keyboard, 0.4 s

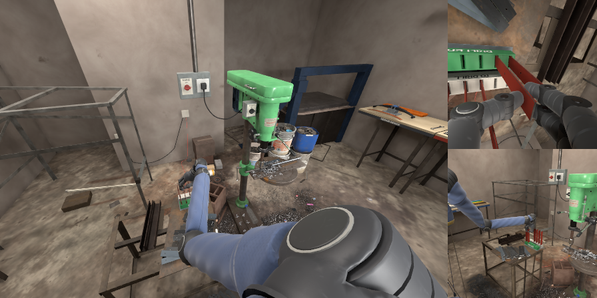R -284 880 881, -52 85 8, -80 -45 -39, 0, tips 0 -9 175, 15 11 179, -15 12 179. Base. Head -45 32. Camera 1084, 0 53 85, 100 0 0

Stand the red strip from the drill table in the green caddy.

> z8 thumb 0 -10 2 index 0 10 2 middle 0 10 2
